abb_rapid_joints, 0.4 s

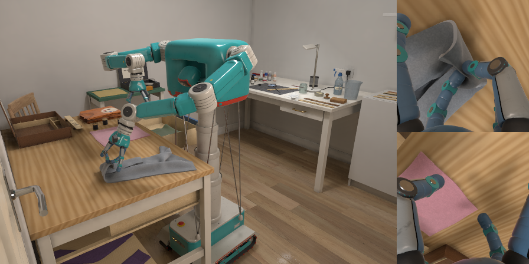R joints 74 42 -65 121 85 -96 93, 348 -114 1001, 1 0 -100, 100 -1 1, 60, tips 0 -37 123, 96 0 109, 0 37 123, -96 0 108. L joints 66 25 -72 68 -135 59 64, 624 95 865, 52 -8 -85, 85 -1 52, 0, tips 0 8 120, 75 0 121, 0 -5 118, -76 0 122. Torso joints 495. Base. Camera 1067 1123 1383, -62 -70 -35, -74 67 -2
T_ROB_R: MoveAbsJ [74.0,42.2,-65.0,121.4,84.7,-95.5,92.8], vmax, fine, tool0;
T_ROB_R: g_MoveTo 60.3;
T_ROB_R: Set_thumb [0.0,-36.7,123.2];
T_ROB_R: Set_index [95.8,0.0,108.8];
T_ROB_R: Set_middle [0.0,37.0,122.8];
T_ROB_R: Set_ring [-96.3,0.0,108.3];
T_ROB_L: MoveAbsJ [66.1,24.8,-72.3,68.2,-134.9,58.8,63.8], vmax, fine, tool0;
T_ROB_L: g_MoveTo 0.3;
T_ROB_L: Set_thumb [0.0,8.2,120.0];
T_ROB_L: Set_index [75.0,0.0,121.5];
T_ROB_L: Set_middle [0.0,-5.5,118.1];
T_ROB_L: Set_ring [-75.7,0.0,121.9];
Set_torso [495.4];
Set_base [0.0,0.0,0.0];

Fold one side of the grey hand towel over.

T_ROB_R: g_MoveTo 60.6;
T_ROB_R: Set_thumb [0.0,-37.1,123.3];
T_ROB_R: Set_index [96.1,0.0,108.6];
T_ROB_R: Set_middle [0.0,37.1,122.8];
T_ROB_R: Set_ring [-96.2,0.0,108.4];
T_ROB_L: MoveAbsJ [66.2,19.3,-72.4,55.3,-136.8,50.5,60.5], vmax, fine, tool0;
T_ROB_L: g_MoveTo 0.0;
T_ROB_L: Set_thumb [0.0,-8.8,107.6];
T_ROB_L: Set_index [76.0,0.0,121.2];
T_ROB_L: Set_middle [0.0,16.9,99.4];
T_ROB_L: Set_ring [-75.5,0.0,122.0];
Set_base [0.1,0.0,0.0];
